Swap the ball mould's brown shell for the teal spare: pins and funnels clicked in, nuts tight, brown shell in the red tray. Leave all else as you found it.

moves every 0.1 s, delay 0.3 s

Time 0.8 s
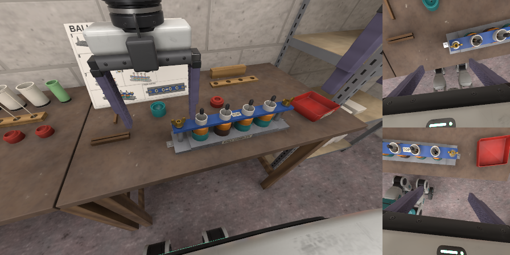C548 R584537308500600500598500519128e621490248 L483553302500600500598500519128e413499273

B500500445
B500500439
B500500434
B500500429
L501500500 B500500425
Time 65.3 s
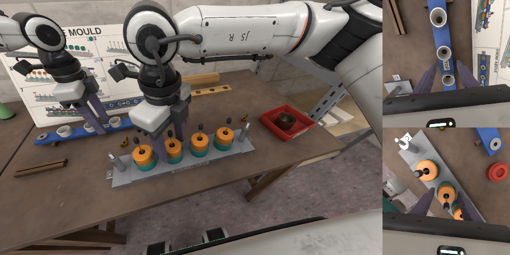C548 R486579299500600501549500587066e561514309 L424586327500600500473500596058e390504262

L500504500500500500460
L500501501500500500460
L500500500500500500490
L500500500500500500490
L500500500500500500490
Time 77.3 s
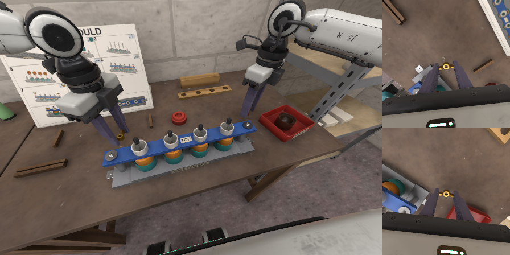C548 R550578338500600501572500570040e609523292 L445579311500600500528500596040e392500260

R483486455499495500500e501490495 L511484460499517500500e495490484
R487497464499496500500e501494497 L510496467499514500500
R492504477e501498498 L506504478499510500500
R496505489 L503505490
hold
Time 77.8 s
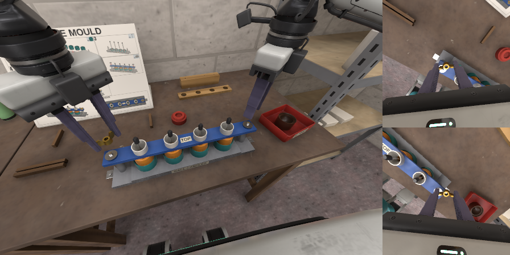C548 R542563318500600501565499576040e609516290 L450563293500600501558499581040e388493251

hold
L500500500
R500500500500499500500
R500502500 L500502500
R499505500 L500505500
R500506500 L500506500
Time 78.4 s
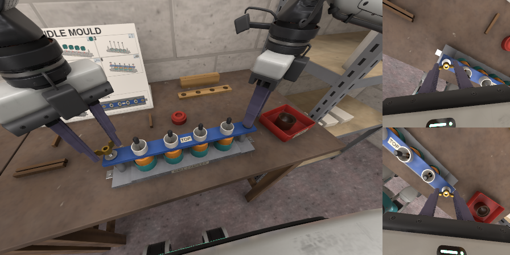C548 R541565314500600500564500577040e610516290 L451565289500600500563500577040e387493250

R500505500 L500505500
R500504500 L500504500
R500504500500504500500 L500504500500504500500
R500502500500523500500 L500502500500523500500
R500501500500543500500 L500501500500543500500
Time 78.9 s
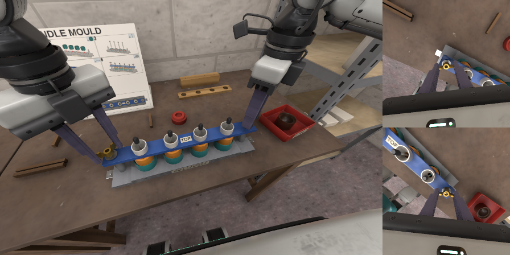C548 R540567314500600500563500577040e610516290 L451567289500600500563500577040e387494250

R500501500499553500500e500494498 L500501500500553500500e496511506
R500501500499551500500 L500501500500551500500
R500499500500532500500 L500499500500532500500
R500497500 L500497500500512500500
hold
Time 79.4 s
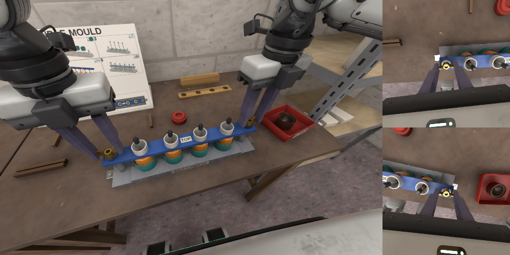C548 R540568314500600500597500524040e610516289 L451568289500600500597500525040e386498252

hold
R500500499 L500500499
hold
hold
hold
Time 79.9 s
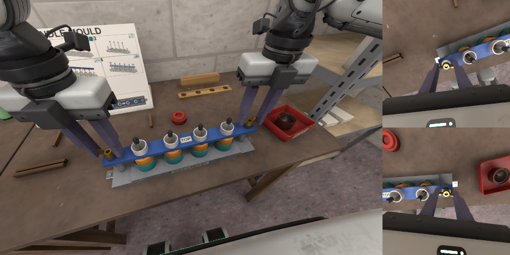C548 R540568314500600500600500506040e610515289 L451568289500600500600500506040e385500253

R500500500 L500500500
hold
hold
hold
R500500500500500500514 L500500500500500500514
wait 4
R501500496 L499500504
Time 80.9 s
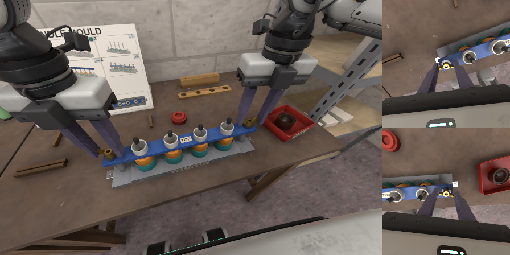C548 R540568314500600500600500506054e610515289 L451568289500600500600500506054e385500253

R502500489 L498500510
R506500487 L494500512
R511500490 L489500511
R509500499 L491500501
R502500511 L499500488
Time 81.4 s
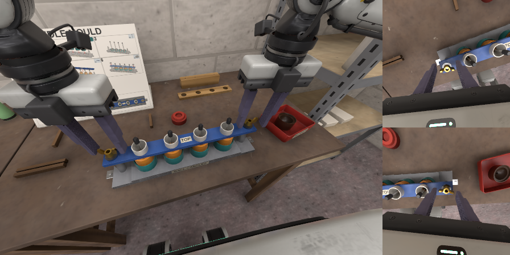C548 R541568311500600501600500506054e611515288 L451568292500600500600500506054e386501254

R500500522 L501499477
R503500531 L497500470
R512500526 L488500474500499500500
R521500513 L478500487e484506478
R523500496 L476500504499500500500e490506486
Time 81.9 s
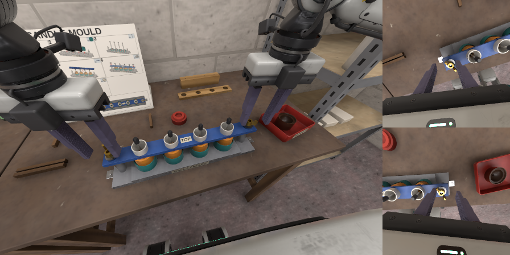C548 R544568316500600500600500507055e612516288 L448568287500600500600500506054e383502251

R520500480 L480500520
R510500471500499500500 L491500529
R496500468e507496490 L504500532
R484500477e496492502 L516500524
R476500492 L524500508501499500500
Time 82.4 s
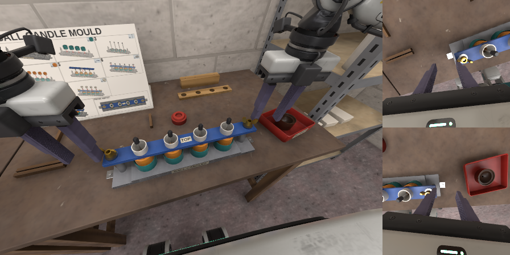C548 R553568314500600501600500506054e619520281 L438568289500600500600500506054e377505245

R477500508499499500500 L523500492
R482500523 L518500476
R494500531 L506499469
R507500531 L493500469e487500479
R518500518 L482500481
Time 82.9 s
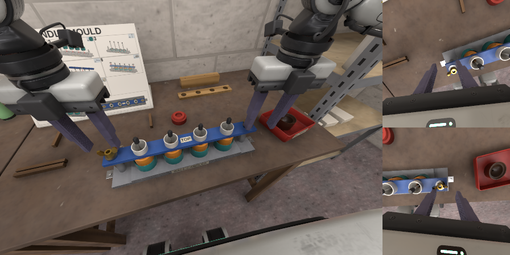C548 R545568311501600500600499508054e614516285 L447568292500600500600500507054e383502252

R525500503 L476500496499499500500
R523500487 L478500513
R515500473500499500500 L485500528
R501500469e510497487 L498500532
R488500472e500493498 L512500528
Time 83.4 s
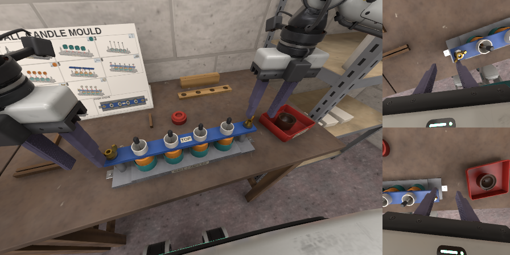C548 R551568320500600500600500507055e614518286 L441567283501600500600499508055e377504243

R479500486 L521500514
R476500502 L524500498
R479500517499499500500 L520500482
R488500530 L511500470
R502500532 L498500468e489498481
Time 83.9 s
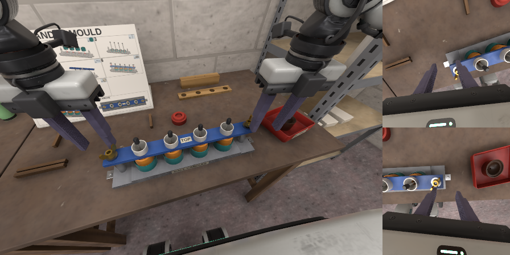C548 R548568309500600501600499508054e617518282 L444568295500600499600500508054e382504251

R515500525 L485500475500499500500
R523500509 L478500491
R524500494 L476500508
R518500479 L482500522
R508500468 L493500531
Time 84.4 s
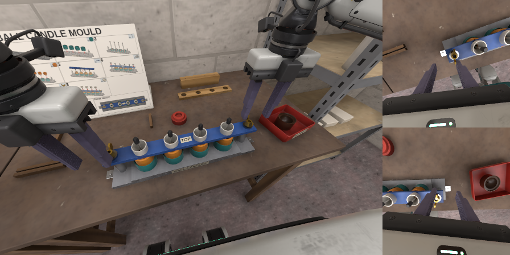C548 R547568321500600499600500509055e612517288 L444568282500600501600500509055e379502246

R495500469500499500500e505496492 L506500530
R482500480 L518500521
R476500496499499500500 L524500505
R476500512 L524500488
R484500525 L515500474e500493494
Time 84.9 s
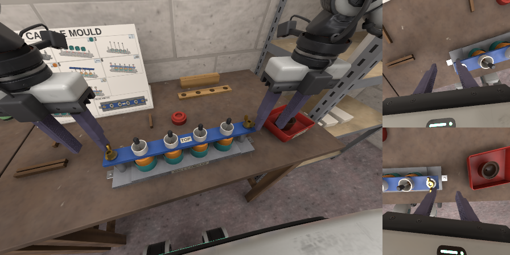C548 R551568309500600501600500509054e619519280 L440568294500600499600501509054e379505248

R497500532 L503500467500499499500e492496483
R510500528 L489500472
R521500516501499500500 L479500484
R524500500 L476500501
R522500483 L479500518
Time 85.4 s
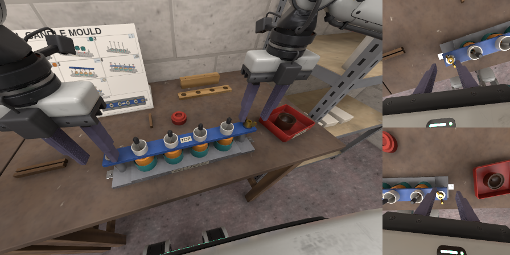C548 R544568319500600500599500510055e611516288 L447568284500600501599500510055e382501249

R512500472e515501483 L489500528
R499500469e508496489 L502500531500499501500
R489500475e498495500 L511500525
R484500487 L516500513
R484500497 L515500504
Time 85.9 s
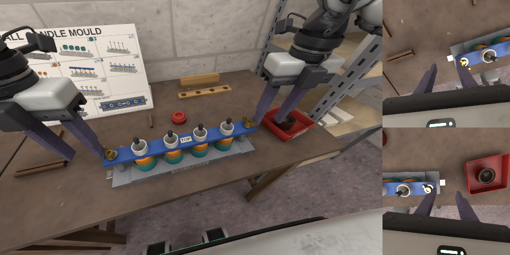C548 R553568313500600501599500511054e618519281 L439568290500600500599500510054e377506245

R487500501 L513499498
R490500504 L510499495
R490500506 L509500494
R491500507 L509500494
R491500507 L509500493
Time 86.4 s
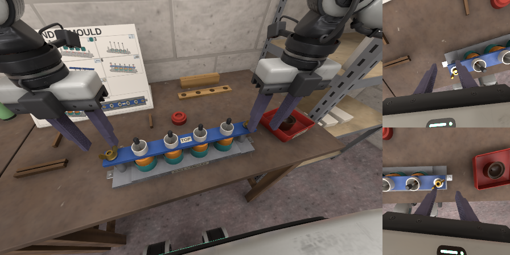C548 R547568309501600501599499510053e616517284 L445568294498600500599502511053e383503252

R492500507 L509500493
R492500507 L508500492
R494500508
R495500508502501502500
hold
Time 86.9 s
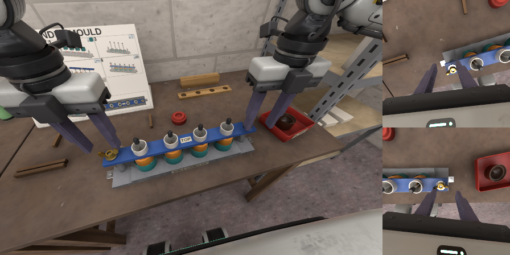C548 R545568310502600499599498512053e613516286 L447568293498600502599502512053e384502253

hold
R497498499 L504499500
R498496493 L503496506
R499488493 L501486506
R502480498 L499477500e502490495
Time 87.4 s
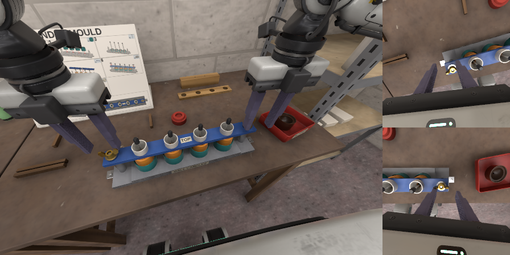C548 R545568310502600498599498513053e613516287 L447568293498600502599502513053e384502252

R508471502 L494468490e498487486
R516464503 L489462481
R523464504e507491488 L484464472
R527469506e509488484 L482471466
R523478505e507488485 L484481470
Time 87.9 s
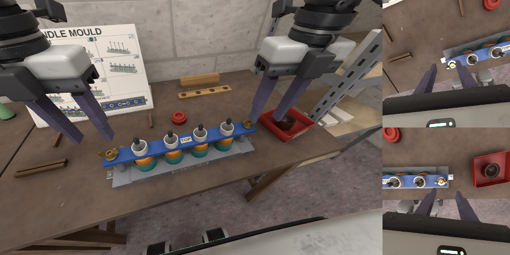C548 R547557309500600500599500511054e614514285 L446556292500600500599500511054e384499251

R516486503e505491488 L489489479
R508494502e502495494 L494496489
L498499497
hold
hold
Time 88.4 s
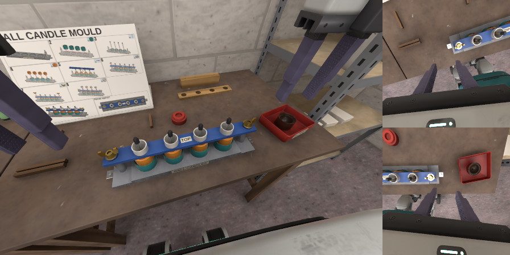C548 R558544311500600500599500511054e618508277 L438544278500600501599500511054e378498237

R500500500
hold
hold
hold
hold
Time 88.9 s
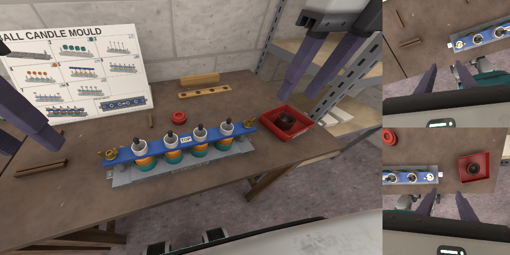C548 R558544311500600500599500511054e618508277 L438544278500600500599500511054e378498237

hold
hold
hold
hold
hold
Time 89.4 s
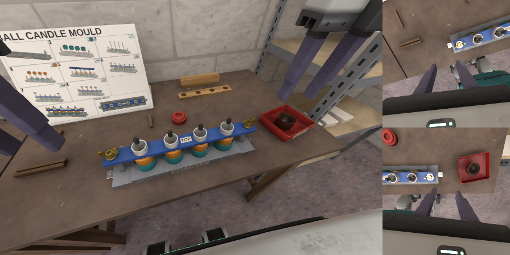C548 R558544311500600500599500511054e618508277 L438544278500600500599500511054e378498237

done
